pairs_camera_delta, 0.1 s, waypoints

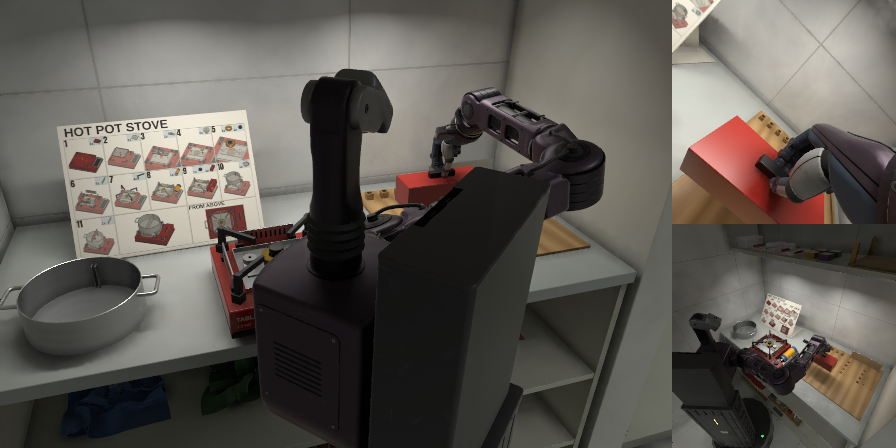R 230 -116 1204, -2 86 52, -30 -50 81, 9, tips 12 28 105, 20 50 105, 5 50 106, -9 35 47, -18 35 43. Base. Camera 643, 1 -88 -47

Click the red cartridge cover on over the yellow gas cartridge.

position x=-36 y=+3 z=-13 rotation rx=-0.4 ry=-14.2 rz=-7.3 grip=-9 thumb thumb_x=+2 thumb_y=+13 thumb_z=-5 index index_x=-1 index_y=-7 index_z=-2 middle middle_x=+0 middle_y=-7 middle_z=-4 ring ring_x=+0 ring_y=+0 ring_z=+0 little little_x=+0 little_y=+0 little_z=+0 | base forward=+0 left=+0 turn_left=+0.0
